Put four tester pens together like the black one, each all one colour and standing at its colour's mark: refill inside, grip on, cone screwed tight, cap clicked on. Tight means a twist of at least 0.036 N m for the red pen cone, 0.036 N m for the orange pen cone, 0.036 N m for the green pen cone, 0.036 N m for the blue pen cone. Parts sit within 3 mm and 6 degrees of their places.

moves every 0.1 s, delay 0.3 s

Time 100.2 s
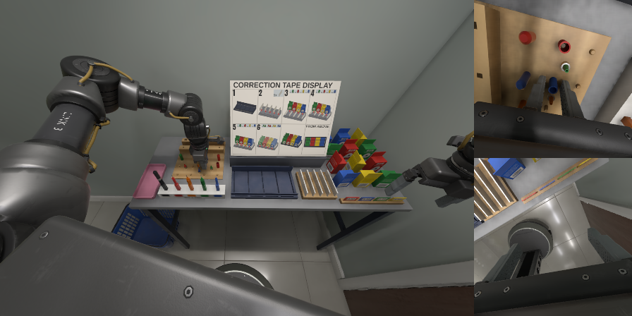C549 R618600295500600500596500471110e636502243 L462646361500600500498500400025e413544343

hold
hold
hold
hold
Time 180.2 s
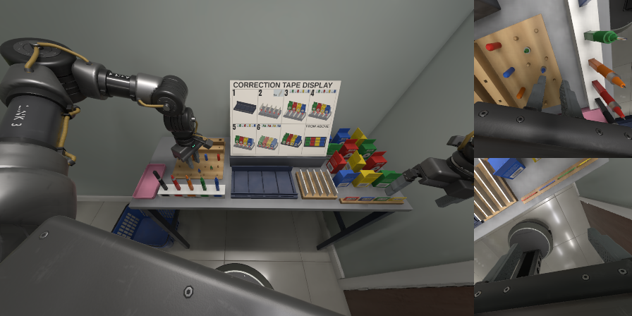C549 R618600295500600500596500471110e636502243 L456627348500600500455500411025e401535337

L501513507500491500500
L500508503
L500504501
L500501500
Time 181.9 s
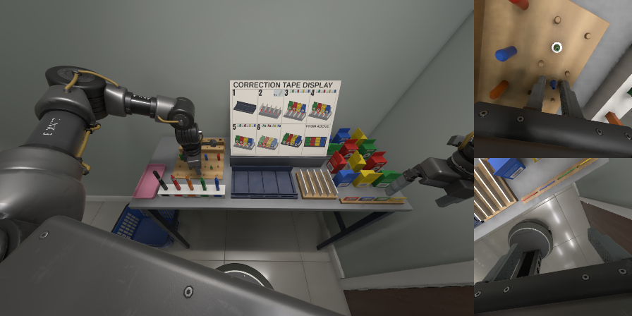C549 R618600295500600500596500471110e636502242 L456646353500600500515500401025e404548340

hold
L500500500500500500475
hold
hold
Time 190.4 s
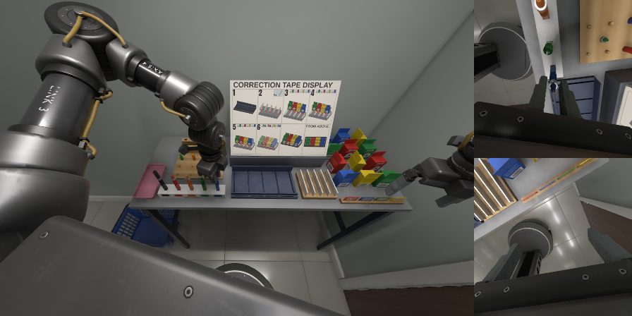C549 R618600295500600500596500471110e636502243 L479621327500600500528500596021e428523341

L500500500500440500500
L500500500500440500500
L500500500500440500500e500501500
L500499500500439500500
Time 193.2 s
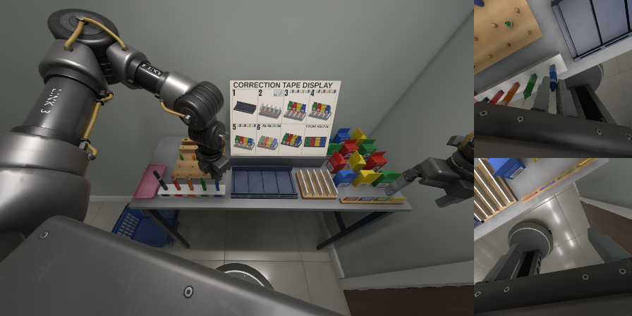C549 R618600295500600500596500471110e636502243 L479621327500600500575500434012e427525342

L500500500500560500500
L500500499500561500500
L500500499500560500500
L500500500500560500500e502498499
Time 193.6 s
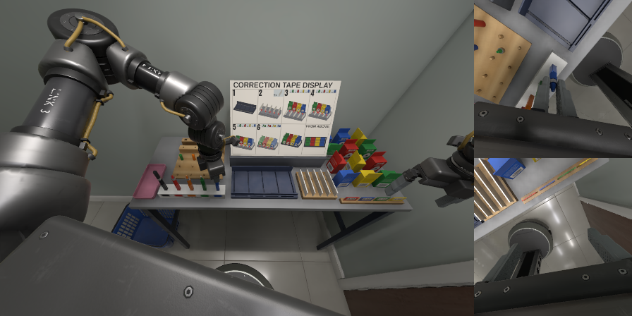C549 R618600295500600500596500471110e636502243 L479621327500600500524500403012e427525342

L500500500500560500500
L500500500500560500500
L500500500500560500500e500499500
L500500500500560500500
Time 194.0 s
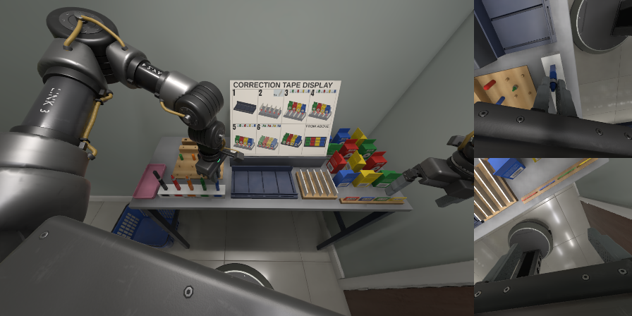C549 R618600295500600500596500471110e636502242 L480621327500600500445500416012e427524341

L500500500500561500500
L500500500500560500500e502496499
L500500500500560500500
L500500500500560500500
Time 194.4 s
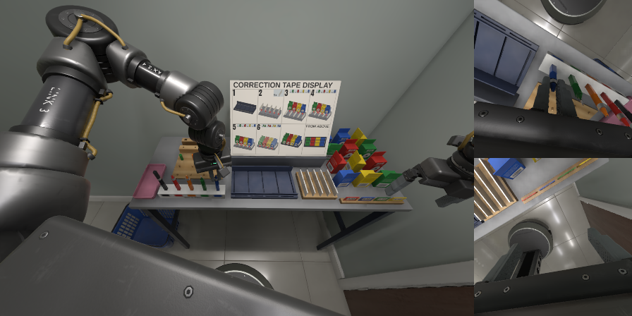C549 R618600295500600500596500471110e636502243 L480621327500600500401500484012e427524341

L500500500500560500500
L500500500500561500500
L500500500500560499500e500497499
L500500500500560499500
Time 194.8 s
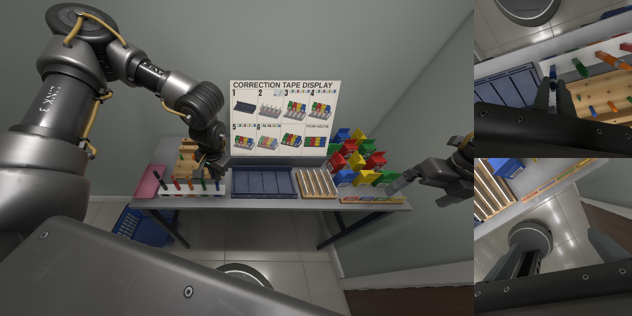C549 R618600295500600500596500471110e636502243 L480621327500600500421500562012e428523341

L500500500500561500500
L500500500500561500500
L500500500500560500500e499498500
L500500500500560499500
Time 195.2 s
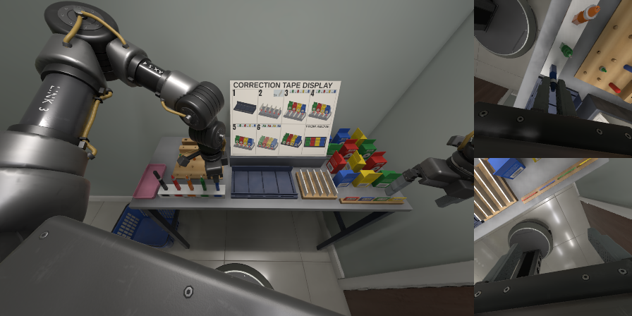C549 R618600295500600500596500471110e636502243 L480621327500600500493500600012e428523341

L500500500500560499500
L500500500500560500500e500499500
L500500500500560500500
L500500500500560500500e501496499
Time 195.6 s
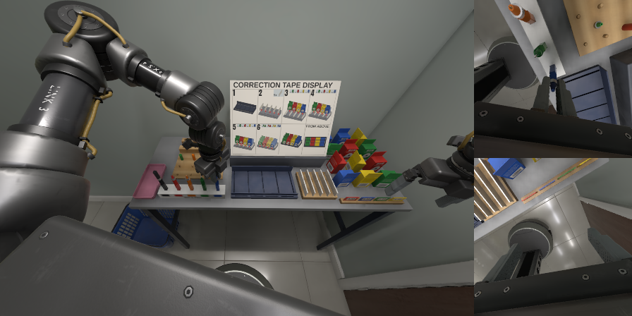C549 R618600295500600500596500471110e636502243 L480621327500600500569500573012e428523341

L500500500500556500510
L500500500500537500509
L500500500500516500500
hold
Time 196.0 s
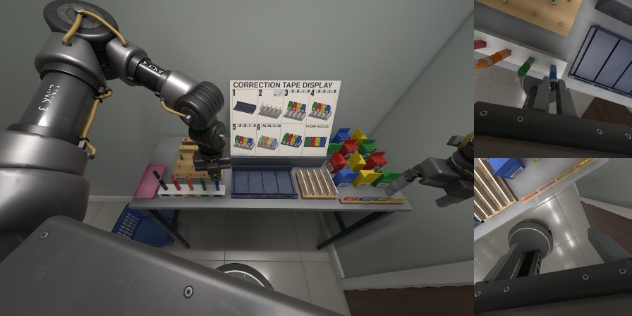C549 R618600295500600500596500471110e636502243 L479621327500600500600500499012e428522341

hold
hold
L500499499500477500500
L500499500500454500500e499500500
L499500500500440500500
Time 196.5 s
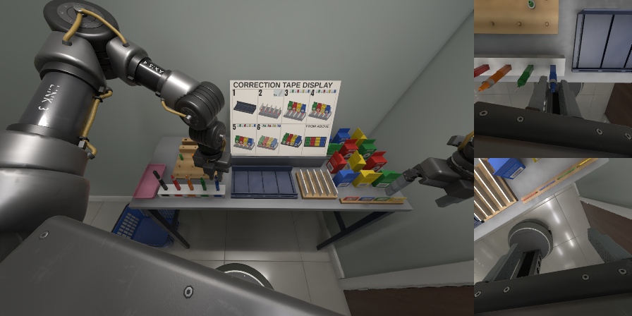C549 R618600295500600500596500471110e636502243 L480621327500600500597500476021e429522341

L499500500500440500500
L500500499500440500500e500500500
L500500500500439500500
L500500500501439500500
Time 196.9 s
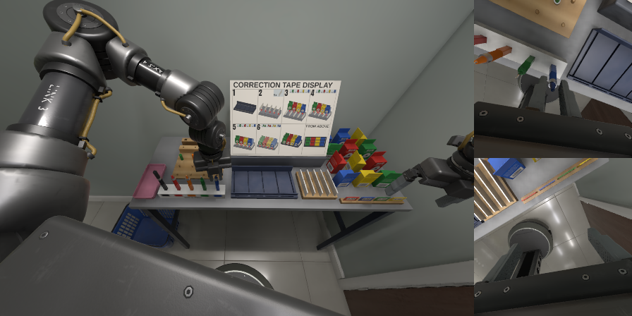C549 R618600295500600500596500471110e636502243 L480621327500600500597500525021e428522341

L500500500500440500500e500501500
L500500500500440500500
L500500500500439500500
L500500500500439500500e500501500
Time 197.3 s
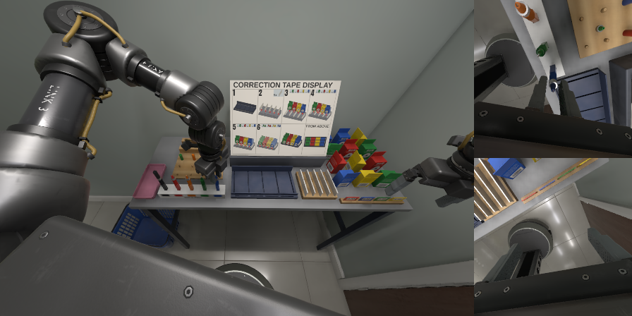C549 R618600295500600500596500471110e636502243 L479621327500600500547500588021e428523341

L500499500500440500500
L500499500500440500500
L500500499500440500500e500501500
L500500500500440500500
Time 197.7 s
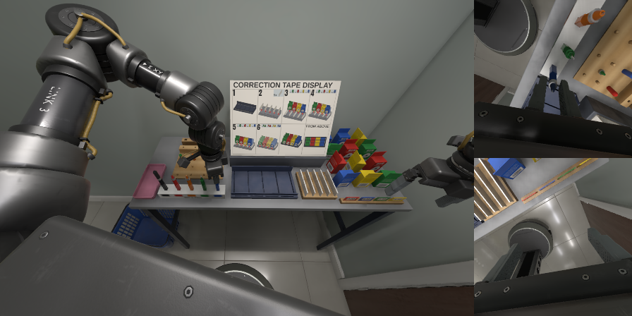C549 R618600295500600500596500471110e636502243 L479621327500600500466500594021e428523341

L500500500500440500500
L500500500500440500500e501500500
L500500500500440501500
L500500500500440501500
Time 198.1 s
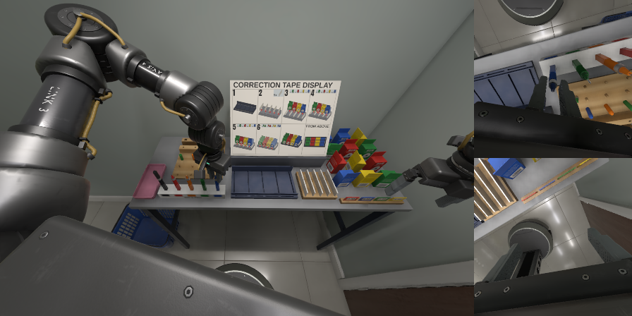C549 R618600295500600500596500471110e636502243 L479621327500600500408500539021e427523341

L500500499500440500500
L499500500500440500500e498501500
L499500500500440500500
L500500500500440500500
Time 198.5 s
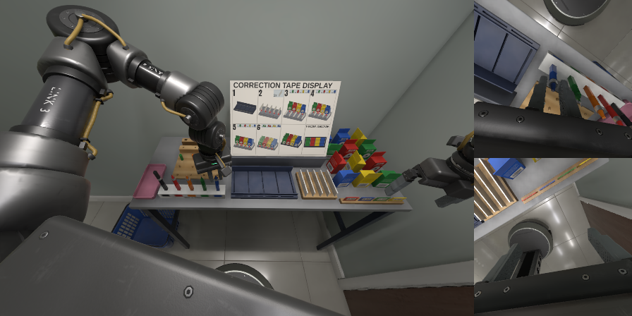C549 R618600295500600500596500471110e636502243 L480621327500600500409500458021e428524341

L501500499500440500500e501499500
L500500500500439500500
L500499500500440500500
L500500500500440500500
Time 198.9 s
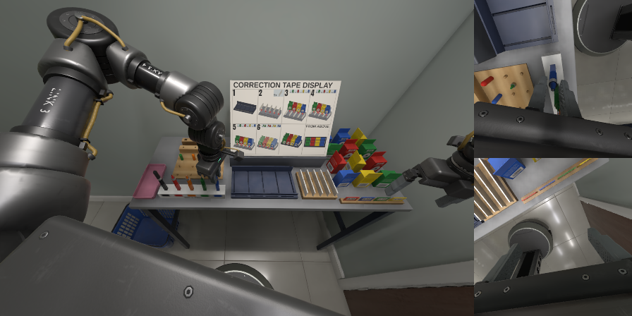C549 R618600295500600500596500471110e636502243 L479621327500600500469500405021e427525342

L500500500500444500500e501500500
L499500500500462500500
hold
hold
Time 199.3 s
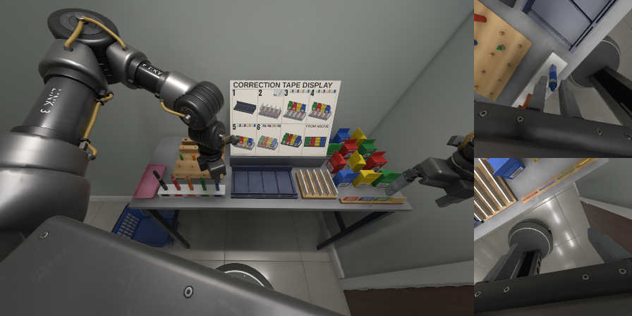C549 R618600295500600500596500471110e636502243 L480621327500600500549500413021e427525342

L500500500500500500479
hold
hold
hold
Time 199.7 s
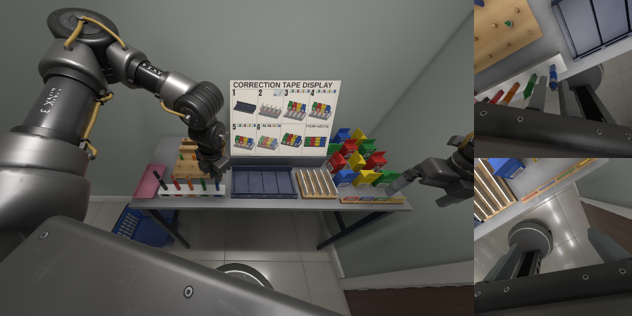C549 R618600295500600500596500471110e636502243 L479621327500600500575500434021e427525342

hold
hold
L500500500500523500500
L500500500500546500500
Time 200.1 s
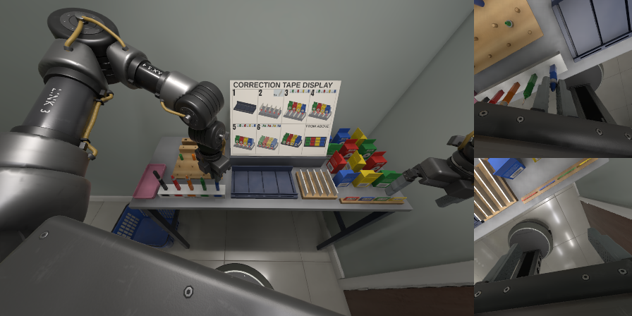C549 R618600295500600500596500471110e636502243 L479621327500600500575500434012e427525342

L500500500500559500500e499498500
L500500500500560500500
L500500499500561500500
L500500499500560500500e501498499
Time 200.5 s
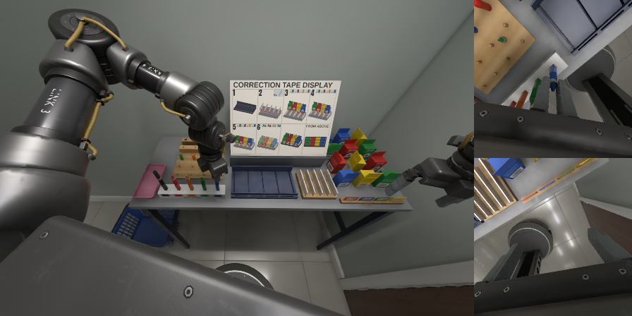C549 R618600295500600500596500471110e636502243 L479621327500600500544500410012e427525342

L500500500500560500500
L500500500499560500500
L500500499500561500500
L500500499500560500500e503497499
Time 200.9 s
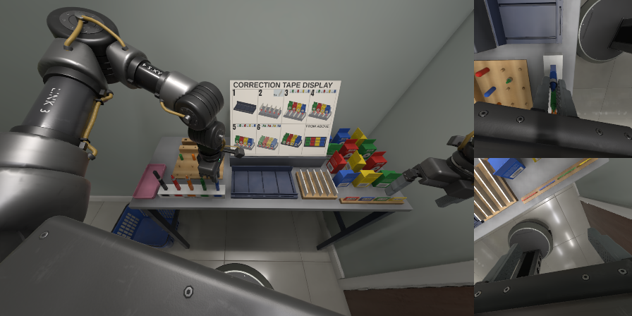C549 R618600295500600500596500471110e636502242 L479621327500600501464501407012e427524341

L500500499500561500500
L500500500500560500500
L500500500500560500500
L500500500500560500500e502496499
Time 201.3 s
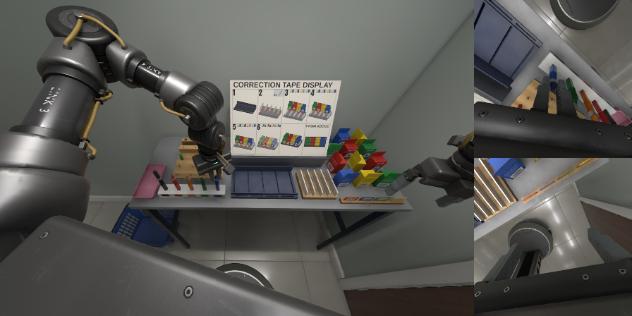C549 R618600295500600500596500471110e636502242 L480621327500600500407500464012e427524341

L500500500500560500500
L500500500500561500500
L500500500500560500500
L500500500500561500500
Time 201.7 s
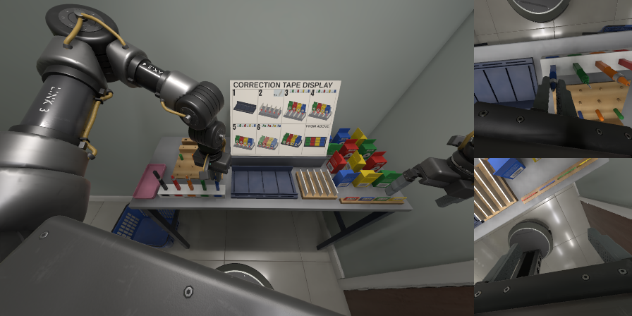C549 R618600295500600500596500471110e636502242 L480621327500600500410500544012e428524341

L500500500500561500500e500498500
L500500500500560499500
L500500500500560499500e499497499
L500500500500560500500
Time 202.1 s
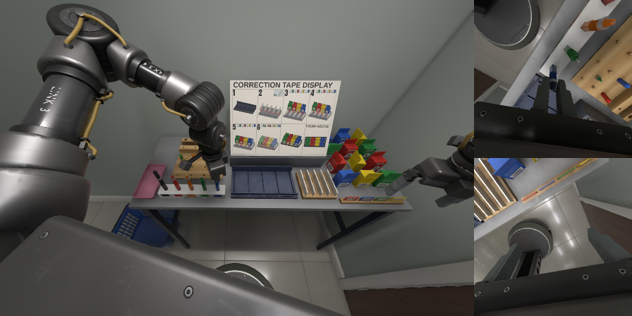C549 R618600295500600500596500471110e636502243 L480621327499600500472500596012e428523341

L500500500500560500500
L500500500500560500500
L500500500500560500500e500497499
L500500500500560500500
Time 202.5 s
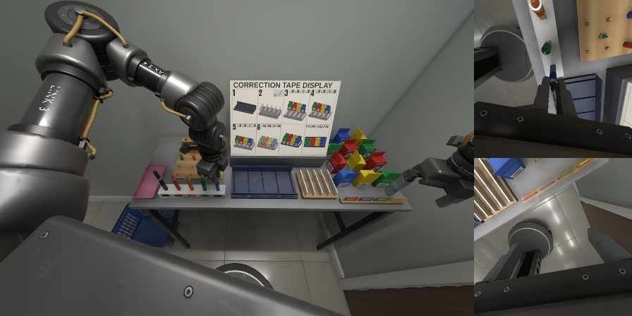C549 R618600295500600500596500471110e636502243 L480622327500600500552500586012e428523341

L500500500500561500500
L500500500500557500510e500498500
L500500500500537499509
L500500500500516499500
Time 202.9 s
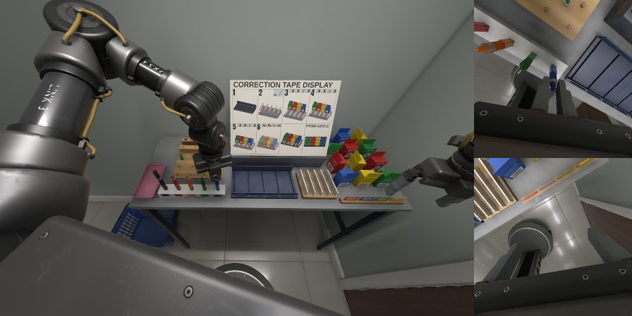C549 R618599295500600500596500471110e636502243 L480621327500600500598500520012e429522341

hold
hold
hold
L500500500500479500500
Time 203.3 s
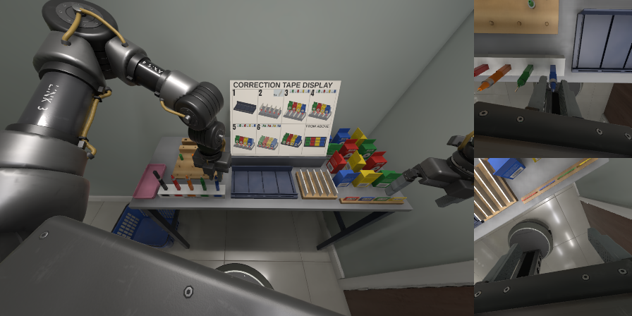C549 R618600295500600500596500471110e636502243 L480621327500600500597500476021e428522341

L500500500500458500500
L500500500500446500500
L499500500500445500500e500500500
L499500500500445500500
L500499500500445500500
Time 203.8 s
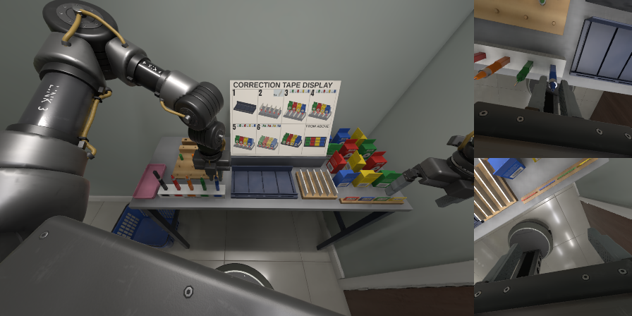C549 R618600295500600500596500471110e636502243 L480621327500600500600500502021e428522341

L500500499500445500500e501500500
L500500500500445500500
L500500500500445500500
L500500500500445500500
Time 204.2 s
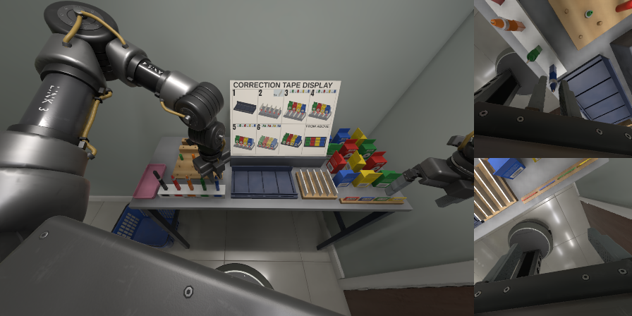C549 R618600295500600500596500471110e636502243 L479622327500600500571500570021e428523341

L500500500500445500500e500500500
L500500500500445500500
L500499500500445500500
L500499500500445500500e499500500
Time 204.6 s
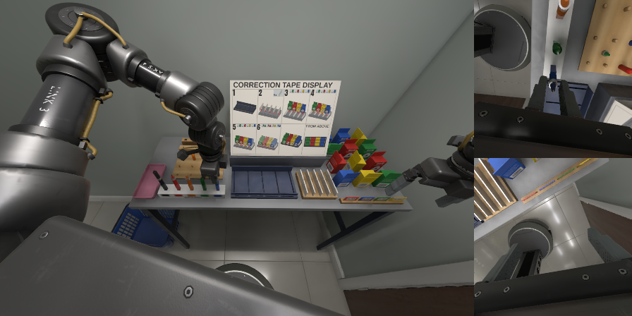C549 R618600295500600500596500471110e636502243 L479622327500600500504500600021e428523341

L500500500500445500500
L500500500500449500500
L500500500500466500500
hold
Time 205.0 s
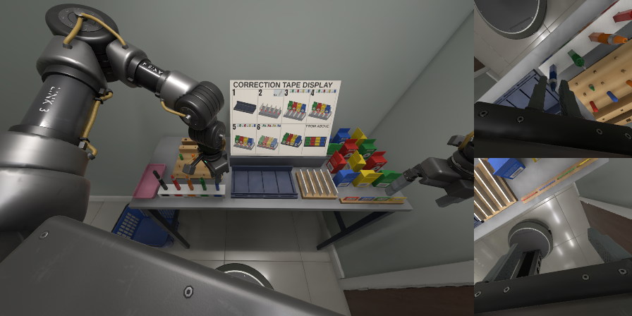C549 R618600295500600500596500471110e636502243 L479621327500600500433500575021e428523341

L500500499500497500500
L500500499500500500479
hold
hold
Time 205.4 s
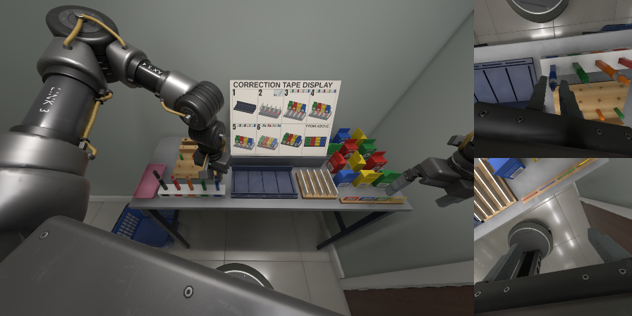C549 R618600295500600500596500471110e636502242 L480621327500600500406500535021e427524341

hold
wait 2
L500500500500521500500e502495499
L500500500500542500500
L500500500500554500500
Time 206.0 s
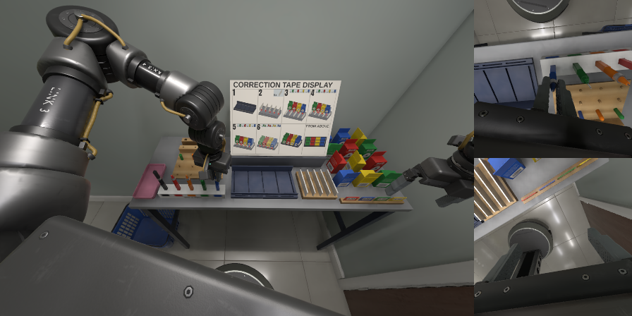C549 R618600295500600500596500471110e636502242 L480621327500600500406500535012e427524341

L500500500500555500500
L500500500500556500500
L500500500500556500500e500498500
L500500500500555499500
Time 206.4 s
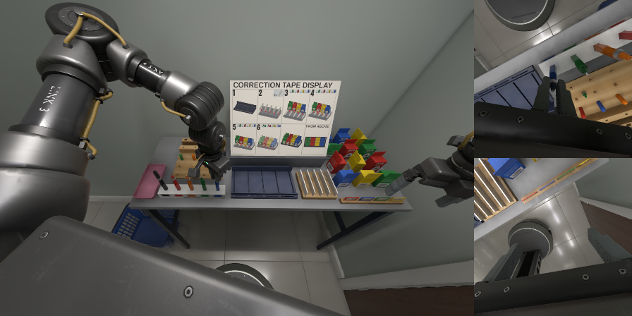C549 R618600295500600500596500471110e636502243 L480621327500600500431500572012e428523341

L500500500500555499500
L500500500500555500500e499498500
L500500500500556500500
L500500500500556500500e501497499
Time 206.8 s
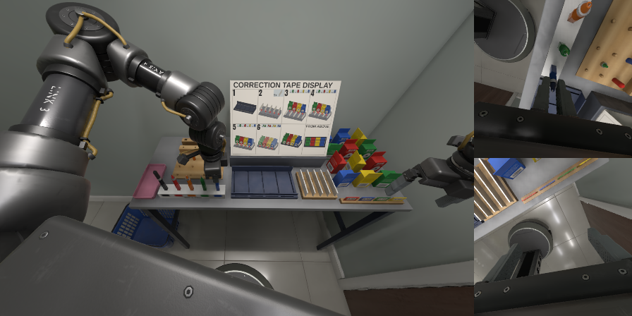C549 R618600295500600500596500471110e636502243 L480622327500600500501500600012e428523341

L500500500500554500500
L500500500500541500500
L500500500500525500500
L500500500500513500500
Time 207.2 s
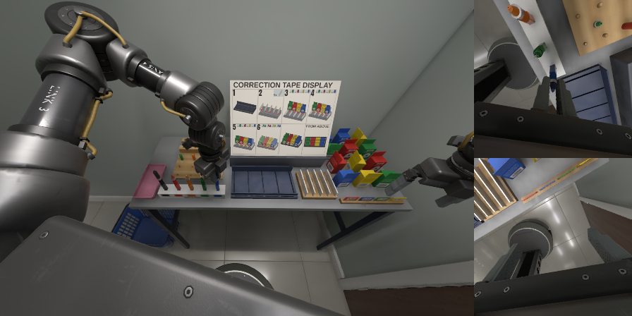C549 R618600295500600500596500471110e636502243 L479621327500600500569500572012e428523341

L500500500500508500500
L500500500500506500500
L500500500500505500500
L500500500500505500500
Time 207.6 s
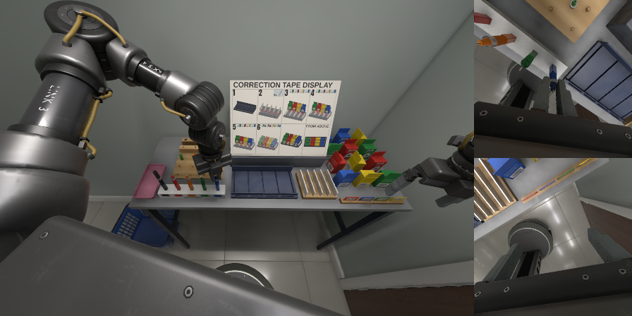C549 R618600295500600500596500471110e636502243 L480621327500600500593500538012e428522341

L500500500500505500500
L500500500500504500500
hold
hold
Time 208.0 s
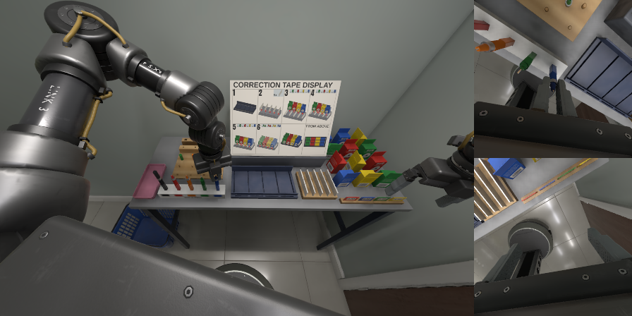C549 R618600295500600500596500471110e636502243 L480621327500600500595500531012e428523341

hold
hold
hold
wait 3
L500500499500500500513
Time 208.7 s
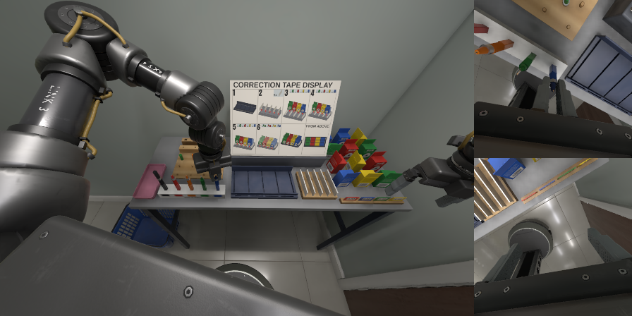C549 R618600295500600500596500471110e636502243 L480621327500600500596500528012e428523341

hold
hold
L500500500
hold
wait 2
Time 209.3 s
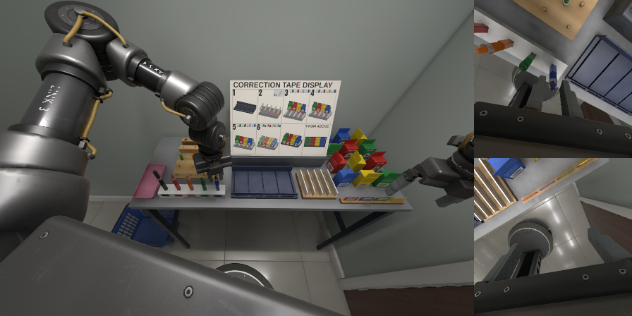C549 R618600295500600500596500471110e636502243 L480621327500600500596500528025e428523341

hold
L500497500500492500500
L500494500500482500500e498492498
L499488500500466500500e497488496
L499484500500453500500e496487495
L499481502500444500500e494487494
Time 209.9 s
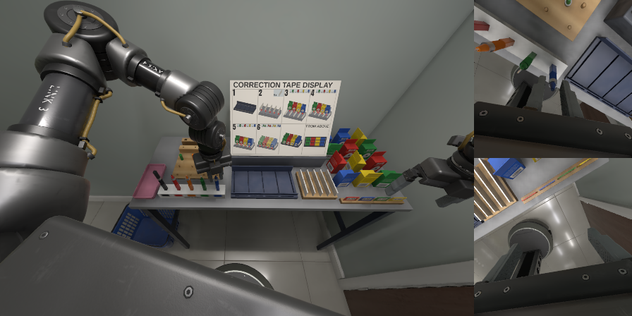C549 R618600295500600500596500471110e636502243 L480621327500600500594500535025e428523341

L498481505500441500500e493488494
L497485510500439500500e491491495
L495491514500439500500e490497497
L494499517500439500500e491502499
